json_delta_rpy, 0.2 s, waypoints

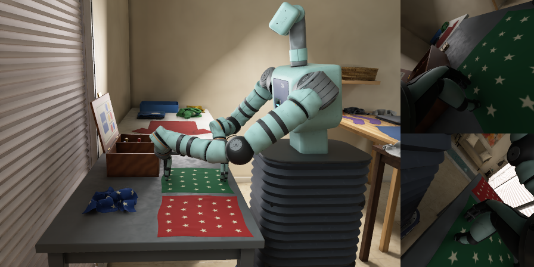R 324 18 17, 0 0 -100, 2 100 0, 39, tips 13 14 105, 18 65 105, 4 65 106. L 547 15 17, 0 0 -100, 2 100 0, 40, tips 13 -13 105, 18 -65 106, 3 -65 105. Base. Camera 512 1197 478, -7 -97 -24, -100 7 3

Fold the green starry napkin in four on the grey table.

{"right": {"position": {"x": -0.1, "y": -0.4, "z": -2.4}, "grip": 0.49, "thumb": {"thumb_x": 0.1, "thumb_y": -0.3, "thumb_z": 0.0}, "index": {"index_x": 0.0, "index_y": 0.1, "index_z": 0.0}, "middle": {"middle_x": 0.0, "middle_y": 0.1, "middle_z": 0.0}}, "left": {"position": {"x": 0.1, "y": 0.3, "z": -3.3}, "thumb": {"thumb_x": 0.1, "thumb_y": 0.3, "thumb_z": 0.0}, "index": {"index_x": 0.0, "index_y": -0.1, "index_z": 0.0}, "middle": {"middle_x": 0.0, "middle_y": -0.1, "middle_z": 0.0}}, "base": {"forward": -0.2, "left": 0.3, "turn_left": 0.1}}
